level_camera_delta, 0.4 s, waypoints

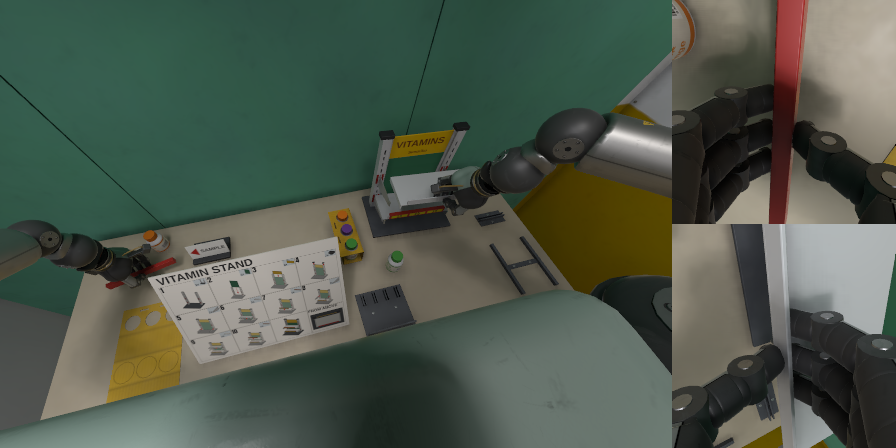R 287 515 410, -7 89 46, -15 -46 87, 0, tips 0 -8 143, 23 7 146, 0 6 146, -23 6 146. L -596 729 290, -9 98 18, 44 20 -88, 5, tips 0 12 143, 23 -11 146, 0 -11 146, -23 -10 146. Base. Camera 786, 0 84 54, 100 0 0

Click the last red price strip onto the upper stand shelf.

R492535540501500500500t500528483i500481489m500477487r500478487 L533483511498527498495t500467477i500519491m500519491r500520490 B500500500
